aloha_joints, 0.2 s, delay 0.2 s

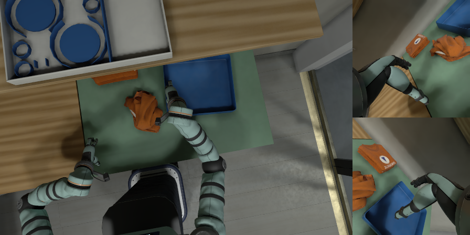R joints 43 25 -8 102 65 -122 64, 551 -212 307, 3 0 -100, 100 4 3, 80, tips 13 -6 104, 18 85 106, 3 88 105. L joints 40 37 -39 135 83 -143 121, 386 124 266, 0 0 -100, -100 0 0, 81, tips 13 10 103, 18 -89 104, 3 -90 105. Torso joints 360. Base. Camera 362 -199 1244, 11 -2 -99, -17 -98 0
[0.698, 0.650, -0.684, 2.356, 1.447, -2.488, 2.114, 1.00, 0.013, 0.010, 0.103, 0.018, -0.089, 0.104, 0.003, -0.090, 0.105, 0.746, 0.438, -0.141, 1.781, 1.128, -2.133, 1.121, 0.99, 0.013, -0.006, 0.104, 0.018, 0.085, 0.106, 0.003, 0.088, 0.105, 0.360, 0.000, 0.000, 0.000]

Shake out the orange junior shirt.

[0.698, 0.650, -0.684, 2.357, 1.448, -2.488, 2.115, 1.00, 0.013, 0.010, 0.103, 0.018, -0.089, 0.104, 0.003, -0.090, 0.105, 0.711, 0.388, -0.266, 1.656, 0.890, -1.794, 0.968, 0.85, 0.013, 0.004, 0.106, 0.018, 0.081, 0.106, 0.003, 0.083, 0.105, 0.360, 0.000, 0.000, 0.000]
